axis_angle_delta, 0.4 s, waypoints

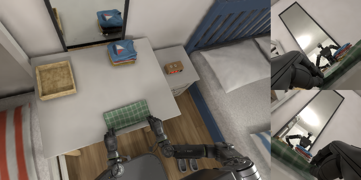R 416 -82 825, 82 10 -56, 57 -5 82, 0, tips 13 35 102, 19 44 104, 5 42 103, -9 36 47, -18 35 43. L 422 138 824, 81 -15 -57, -56 5 -82, 0, tips 12 -33 105, 21 -41 105, 4 -39 105, -9 -36 47, -19 -35 43. Base. Camera 284 198 1748, 32 -27 -91, -35 -93 15

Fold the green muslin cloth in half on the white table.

right position: -0.1 0.0 -0.2; rotation: -0.05 -1.00 0.04 0.8; gripper: 0.0; thumb: 0.2 1.2 -0.5; index: -0.1 -0.6 -0.2; middle: 0.0 -0.4 -0.2; ring: 0.0 0.0 0.0; little: 0.1 -0.1 0.1
left position: -0.1 0.0 -0.2; rotation: -0.07 -0.93 0.35 0.9; gripper: 0.0; thumb: 0.2 -2.2 -0.9; index: -0.4 1.0 -0.5; middle: 0.0 0.9 -0.6; ring: 0.0 0.0 0.0; little: 0.0 0.0 0.0
base: 0.0 0.0 0.0
